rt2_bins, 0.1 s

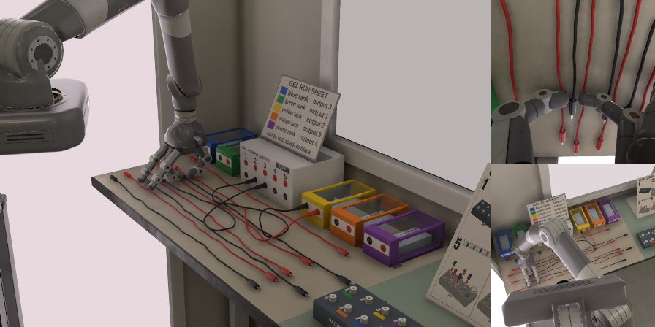R 389 462 786, -4 -2 -100, -90 -43 4, 14, tips 0 -19 157, 30 124 157, 0 18 160, -30 124 157. Base. Camera 293 -1493 1590, 13 92 -36, 99 -14 -1

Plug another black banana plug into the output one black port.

0 128 128 128 128 128 128 230 128 128 128 128 128 128 128 128 128 128 128 128 128 128 128
